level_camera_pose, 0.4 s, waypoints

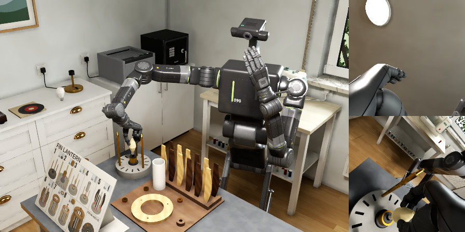R -210 883 1510, 0 100 -10, 69 7 72, 23, tips 15 27 124, 24 64 125, 6 66 125, -10 43 56, -22 42 51. L 327 431 1433, -34 -53 78, 21 76 61, 96, tips 15 12 123, 21 -106 124, 4 -106 125, -13 -107 122, -28 -104 102. Base. Camera 1885, 0 44 90, 100 0 0
R448721628500600490569507572023t500500500i500500500m500500500r500500500l500500500 L582608608466447578521576561096t500500500i500500500m500500500r500500500l500500500 B500500500

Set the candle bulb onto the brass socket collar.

R448725627500600490569507572008t501514496i499492498m500493498
